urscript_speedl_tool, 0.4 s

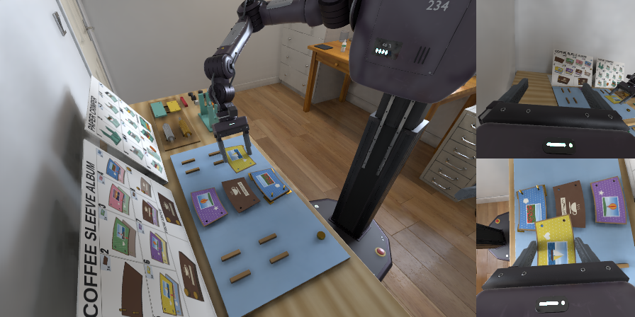R -18 494 605, 21 86 -46, -91 0 -41, 77. L 365 300 188, -98 7 -16, -17 -14 98, 110. Base. Camera 571, -2 64 77, 100 3 0

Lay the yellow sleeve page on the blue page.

speedl(in_tool([0.163, -0.100, 0.097, 0.00, -0.03, -0.01]), a=5) # right
rq_move(97) # right
speedl(in_tool([0.000, 0.000, 0.000, 0.00, 0.00, 0.00]), a=5) # left
rq_move(0) # left
set_base([0.000, 0.000, 0.000])
